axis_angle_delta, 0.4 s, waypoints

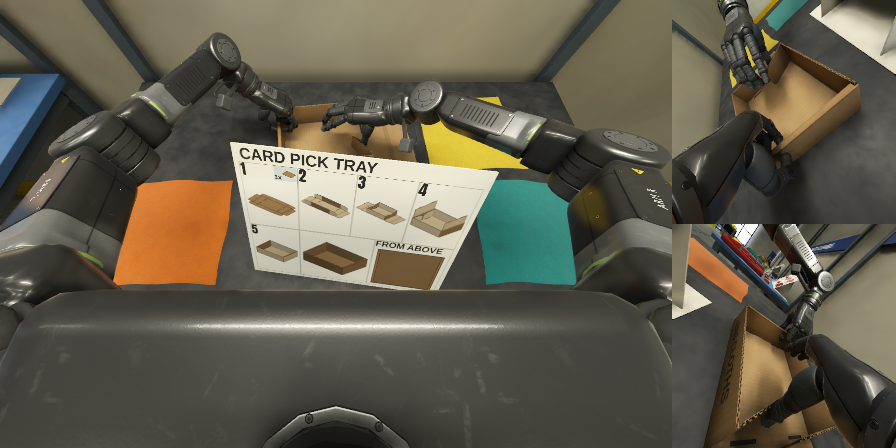R 530 -24 65, 18 38 -91, 17 90 41, 96, tips 14 -11 123, 21 106 124, 4 106 125, -13 106 122, -28 105 102. L 573 155 35, 0 5 -100, -1 100 5, 1, tips 19 -35 106, 19 -55 106, 6 -46 61, -10 -43 56, -22 -42 51. Base. Head 0 66. Camera 59 0 573, 39 0 -92, 0 -100 0

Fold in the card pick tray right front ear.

right position: -1.5 2.2 -0.1; rotation: 0.96 0.04 -0.28 0.1; thumb: 0.0 0.1 0.1; index: 0.0 0.0 0.0; middle: 0.0 0.0 0.0; little: 0.0 0.0 0.0
left position: -0.1 -0.1 -0.7; rotation: -0.03 0.45 -0.89 0.4; gripper: 0.0; thumb: -0.3 -2.2 -1.4; index: 0.4 1.8 -1.4; middle: 0.0 0.1 0.2; ring: 0.0 0.0 0.0; little: 0.0 0.0 0.0
base: 0.0 0.0 0.0
head: 0.3 -0.5
